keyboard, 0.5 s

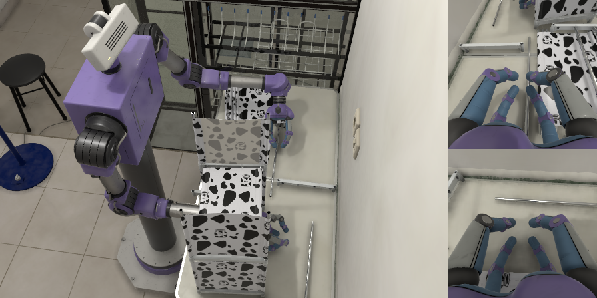R 155 1684 811, 75 66 1, -49 57 -66, 47, tips 0 -33 179, 33 0 179, 0 33 179, -33 0 179. L 180 1668 1260, -3 59 -80, -79 -50 -34, 29, tips 0 24 179, 25 0 179, 0 -24 179, -25 0 179. Camera 1743, -3 80 60, 100 4 0

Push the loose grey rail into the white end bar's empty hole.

R> x1 L> a12 f18 s36 i7 e2 j3
